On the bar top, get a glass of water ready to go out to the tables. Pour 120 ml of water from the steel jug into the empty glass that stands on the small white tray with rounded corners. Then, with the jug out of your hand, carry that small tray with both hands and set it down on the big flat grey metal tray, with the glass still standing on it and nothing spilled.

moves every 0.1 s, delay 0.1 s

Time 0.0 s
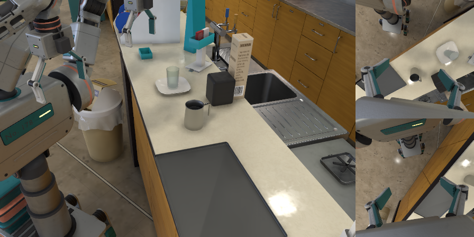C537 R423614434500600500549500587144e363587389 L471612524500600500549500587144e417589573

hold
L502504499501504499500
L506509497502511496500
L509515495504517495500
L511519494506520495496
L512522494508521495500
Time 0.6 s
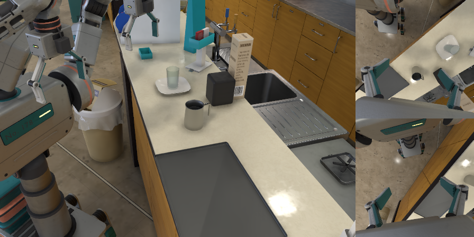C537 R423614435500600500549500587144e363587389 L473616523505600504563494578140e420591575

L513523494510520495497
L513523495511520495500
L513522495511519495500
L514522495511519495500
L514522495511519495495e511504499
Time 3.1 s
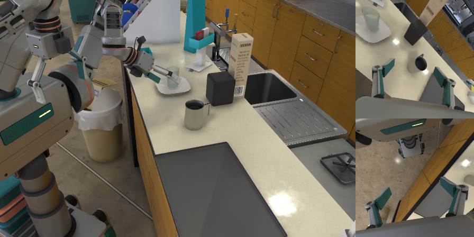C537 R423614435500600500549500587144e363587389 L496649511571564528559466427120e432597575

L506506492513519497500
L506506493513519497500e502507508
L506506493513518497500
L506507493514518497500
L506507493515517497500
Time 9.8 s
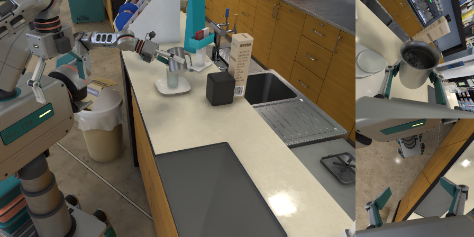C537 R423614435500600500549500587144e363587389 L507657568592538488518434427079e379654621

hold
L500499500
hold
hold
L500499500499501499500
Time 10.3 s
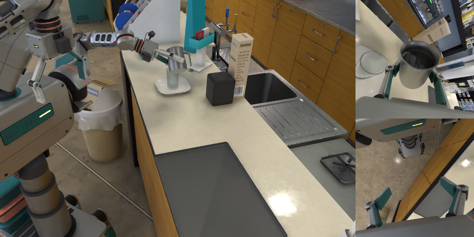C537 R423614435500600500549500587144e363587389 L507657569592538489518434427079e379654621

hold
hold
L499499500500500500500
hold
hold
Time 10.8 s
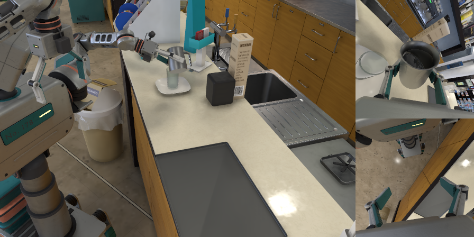C537 R423614435500600500549500587144e363587389 L507657569592537487517433428079e378655621

hold
hold
hold
hold
hold
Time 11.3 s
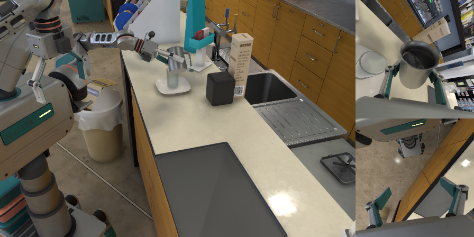C537 R423614435500600500549500587144e363587389 L507657569592537488517433428079e378655621

hold
L500504499495500499500
L501509498489500497500
L501512497485500496500
L500512498484500496500
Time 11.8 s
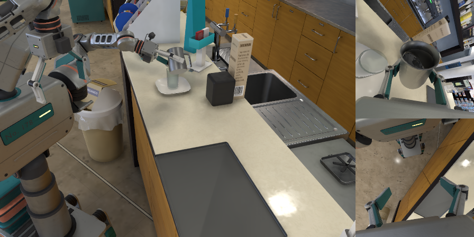C537 R423614434500600500549500587144e363587389 L507659568593534485516427433079e377660621

L500508498485500497500
L499504498485500497500
L499499499487500497500
L500497500489500497500
L500496500492500498500
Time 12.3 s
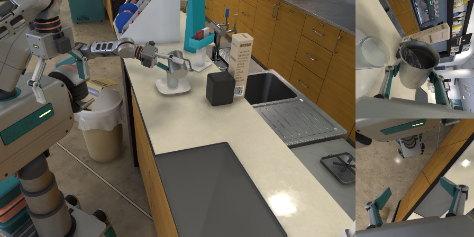C537 R423614435500600500549500587144e363587389 L507661568594525478512413451079e375671621

L500497500494500499500
L499497500496500499500
L499497500497500499500
L499498500498500499500
L500498500498500499500
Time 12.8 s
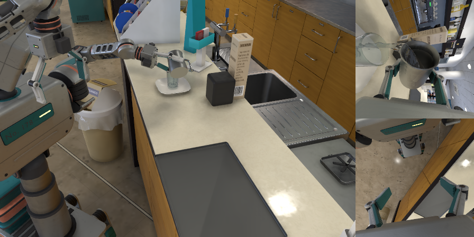C537 R423614435500600500549500587144e363587389 L507660568595522476510410459079e375673621

L500499500498500499500
L500498500498500499500
L500498500498500499500
L499498500498500499500
L499498500497500500500
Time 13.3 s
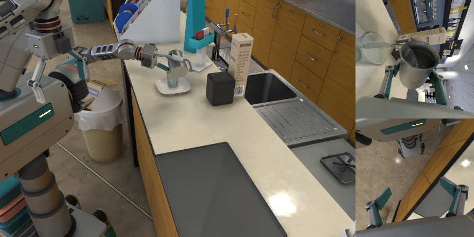C537 R423614435500600500549500587144e363587389 L508660568595520475509408461079e375675621

L499499500497500500500
L500499500
L500499500498500499500
L500498500497500499500
L500498500497500499500
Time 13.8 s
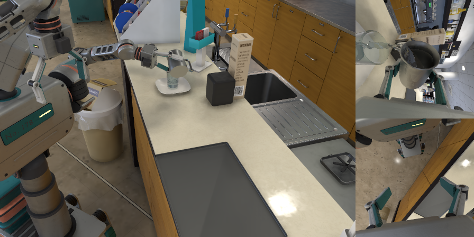C537 R423614435500600500549500587144e363587389 L507659568595518475509407465079e374677620

L500498500497500499500
hold
L499499500498500499500
L499499500497500499500
L499499500497500499500
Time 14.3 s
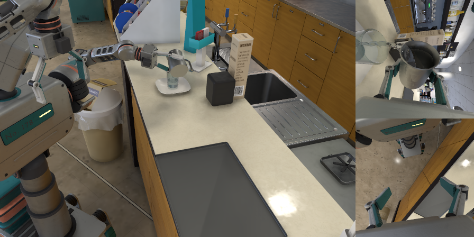C537 R423614435500600500549500587144e363587389 L507659568595516474507405469079e374679620

L500499501497500499500
L500499501497500499500
L500499501497500500500
L499499500497500500500
L499499500497500500500
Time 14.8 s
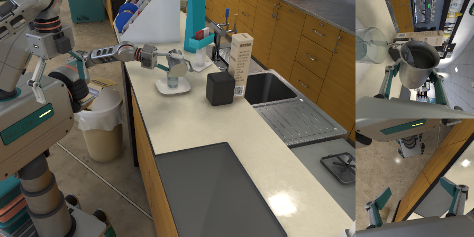C537 R423614435500600500549500587144e363587389 L507659568595514473506404473079e374681620

L500499500498500499500
hold
hold
L500500500501500500500
L499500499504500501500
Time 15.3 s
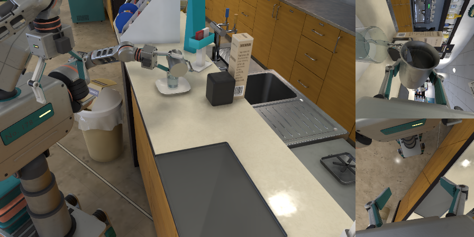C537 R423614435500600500549500587144e363587389 L507659568595512473506403476079e374682620

L500501499508500502500
L500503498513500503500
L500505498517500504500
L500506498519500505500
L500506499520500505500
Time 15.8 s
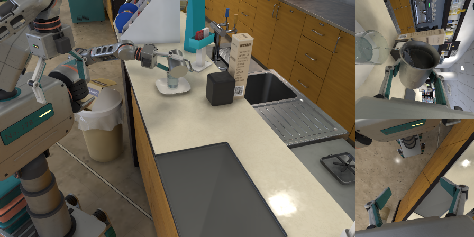C537 R423614435500600500549500587144e363587389 L507660568595521476510409460079e375673621

L500501501520500505500
L499495502520500505500
L499488503520500505500
L499486502519500505500
L499489502513500503500
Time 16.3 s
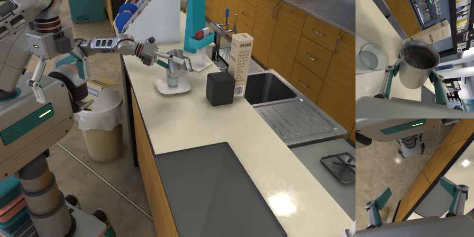C537 R423614435500600500549500587144e363587389 L507659569593534484516427434079e378658621

hold
hold
hold
hold
L500499499
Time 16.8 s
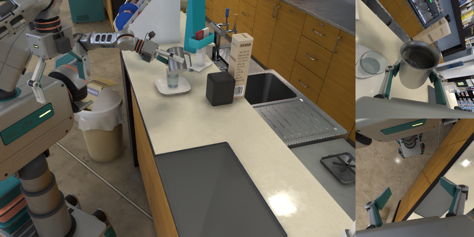C537 R423614435500600500549500587144e363587389 L507657569592537487517433428079e378655621

hold
L502499497501500500500
L505498491502500501500
L507493481505501502500
L506485469509502505500
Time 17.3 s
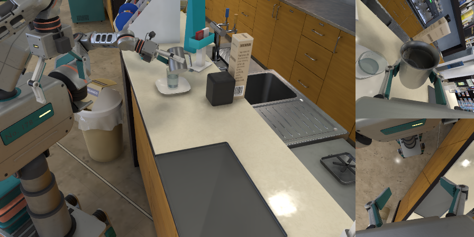C537 R423614435500600500549500587144e363587389 L508657567592538488518434427079e382653621

L503478461514503508500
L499477458517503509500
L500481458519504508500e545450483
L503488459520505506500
L510499460521506504500
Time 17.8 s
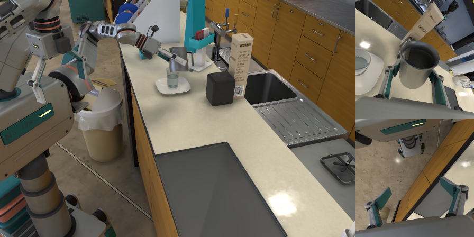C537 R423614434500600500549500587144e363587389 L509649551586551495522456413079e402632616

L519513462521508501500
L527526463519509498500
L532537465517510496500
L534541464515510495500
L534539462513510496500
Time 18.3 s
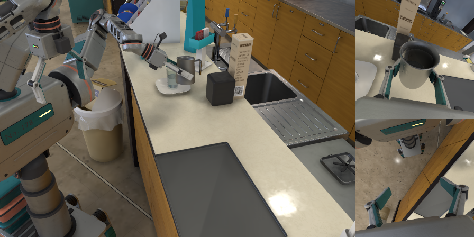C537 R423614435500600500549500587144e363587389 L519658534586551502511484402079e422620605

L535535461511508498500e550484464
L539528460508506499500e547478455
L544522461506504500500
L550519464504503501500
L554520471503502501500
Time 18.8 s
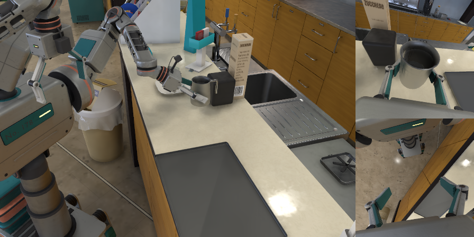C537 R423614434500600500549500587144e363587389 L536671517587550502503499400079e444613585

L555525479
L550531486
L536536491499501499500
L521536494
L509528497
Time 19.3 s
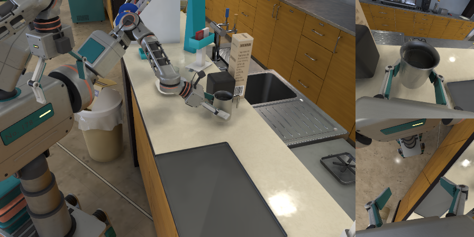C537 R423614434500600500549500587144e363587389 L557685509586551502502501400079e460619572

L503518499500501499540
L500509500
hold
hold
hold
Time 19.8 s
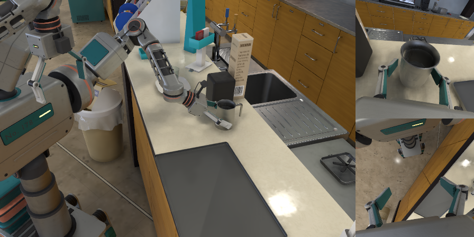C537 R423614434500600500549500587144e363587389 L558692508587550501501501400119e462621572

hold
hold
hold
L490493500
L477486500
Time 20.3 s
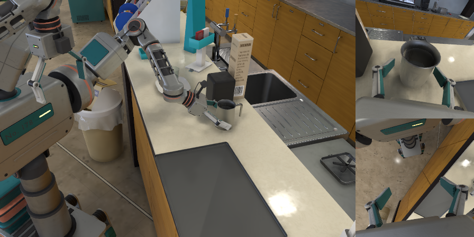C537 R423614434500600500549500587144e363587389 L558692508587550501501501400119e461621572

L462477501e477481513
L451471503500500501500
L448469511500500505500
L449471520501501510500
L455475530505504515500
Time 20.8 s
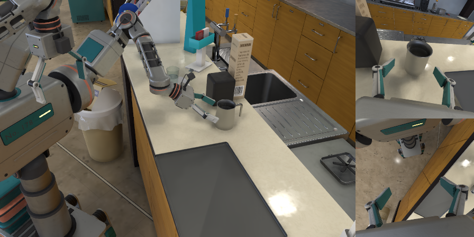C537 R423614434500600500549500587144e363587389 L540681511585552500500500400119e448614582

L461478535508507517500
L466481539511510518500
L470483542512511518500
L472484546512512517500
L472485548511512517500
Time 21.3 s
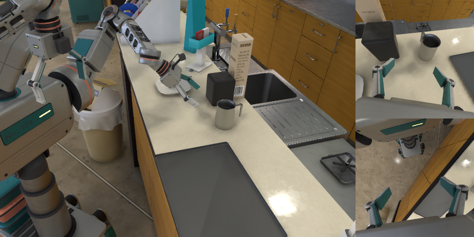C537 R423614434500600500549500587144e363587389 L524672527570571499486512402119e428614597

L471485550511513516500
L470485552511514515500
L469485554510516514500
L468486556510517513500
L468487557508518512500
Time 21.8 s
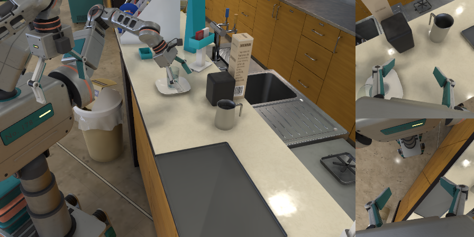C537 R423614434500600500549500587144e363587389 L511665549553585497461522411119e410616605

L468488558507519511500
L469490559506520511500
L470491560505520511500
L472494562505520511500
L475497563504520510500e486505503
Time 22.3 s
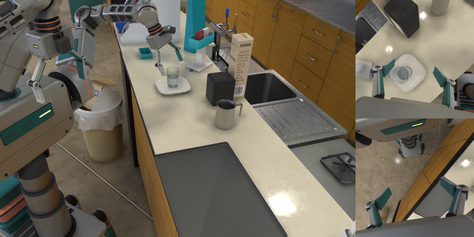C537 R423614435500600500549500587144e363587389 L498661575538592491433521429119e395618609

L481505563503520510500e497509506
L487514562502520511500e508507504
L496526558502520512500e519502501
L502536553502520512500e528501500
L503544547502520512500e533505501
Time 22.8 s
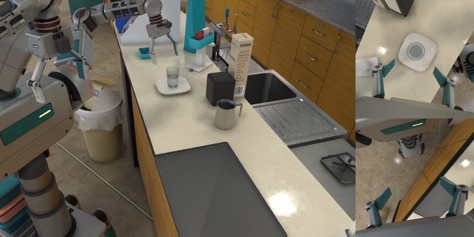C537 R423614435500600500549500587144e363587389 L492666601520597485412511454119e398621610

L502548542501519511500
L499544533501513508500
L498536522
L498521512501502501500
hold
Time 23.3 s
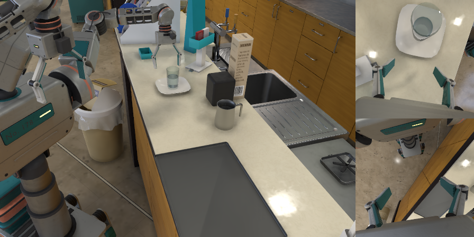C537 R423614435500600500549500587144e363587389 L493684616504598483404500473119e407626612

L499502502
hold
hold
L501507497
L502515495
